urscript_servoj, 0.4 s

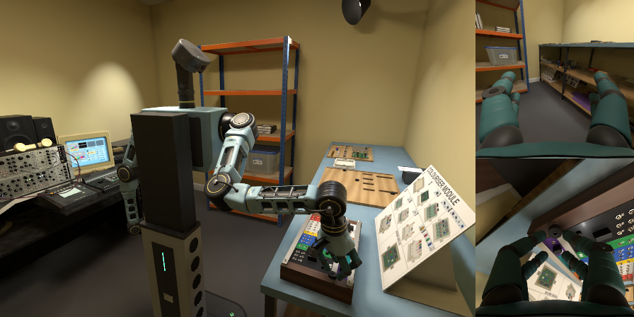R joints -55 1 100 96 68 -94 -145, -136 -600 936, 21 -14 -97, 55 84 0, 23, tips 19 -20 131, 19 19 131, -19 19 131, -19 -19 131. L joints -9 34 -80 37 48 96 89, 204 261 733, 83 -54 10, -55 -83 4, 112, tips 19 66 131, 19 -66 131, -19 -66 131, -19 66 131. Torso joints 767. Base. Camera -730 -601 1401, 86 42 -28, 44 -90 -2
servoj([-0.9624, 0.0185, 1.7431, 1.6692, 1.1820, -1.6382, -2.5372]) # right
rq_move(203) # right
set_thumb([0.019, -0.020, 0.131]) # right
set_index([0.019, 0.019, 0.131]) # right
set_middle([-0.019, 0.019, 0.131]) # right
set_ring([-0.019, -0.019, 0.131]) # right
servoj([-0.1517, 0.5965, -1.3895, 0.6511, 0.8357, 1.6782, 1.5469]) # left
rq_move(0) # left
set_thumb([0.019, 0.066, 0.131]) # left
set_index([0.019, -0.066, 0.131]) # left
set_middle([-0.019, -0.066, 0.131]) # left
set_ring([-0.019, 0.066, 0.131]) # left
set_torso([0.767])
set_base([0.000, 0.000, 0.0000])

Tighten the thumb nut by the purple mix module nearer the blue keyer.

servoj([-1.0056, 0.0588, 1.7080, 1.5965, 1.2529, -1.6741, -2.8916]) # right
set_thumb([0.019, -0.019, 0.131]) # right
servoj([-0.1516, 0.5952, -1.3895, 0.6489, 0.8358, 1.6787, 1.5477]) # left
